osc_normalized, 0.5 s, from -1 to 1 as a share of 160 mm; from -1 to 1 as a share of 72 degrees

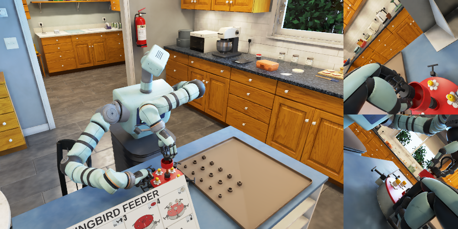R 485 -231 41, -4 42 -91, -8 90 42, 0, tips 18 37 68, 14 40 105, 5 37 63. L 502 -141 156, 1 2 -100, -94 -34 -2, 17, tips 12 -23 104, 19 -55 106, 6 -51 105. Base. Camera 1172 -576 752, -74 50 -45, 57 82 -1

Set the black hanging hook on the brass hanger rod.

[0.002, 0.004, 0.000, 0.000, 0.000, 0.000, 1.00, 0.000, 0.000, 0.000, 0.000, 0.000, 0.000, 0.000, 0.000, 0.000, 0.011, 0.011, 0.014, -0.014, 0.014, -0.516, 0.96, 0.000, 0.000, 0.000, 0.000, 0.000, 0.000, 0.000, 0.000, 0.000, 0.000, 0.000, 0.000]
